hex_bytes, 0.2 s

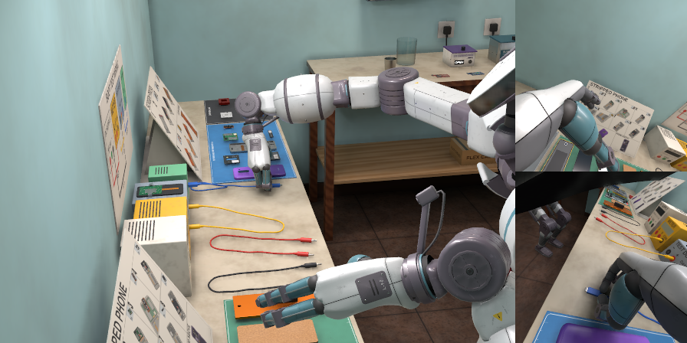R 3 891 1786, 17 98 12, -10 13 -99, 0, tips 23 44 134, 28 70 135, 9 54 83. L 57 569 797, -42 57 70, 86 0 51, 119, tips 21 14 152, 30 -130 154, 6 -130 154. Base. Camera 891, -1 42 91, 100 3 0

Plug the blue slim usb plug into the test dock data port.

81482D71E800800800FFB7F77AB84A7F084B84D8008007EA800800800800800800000800800800800800800800800800800800800
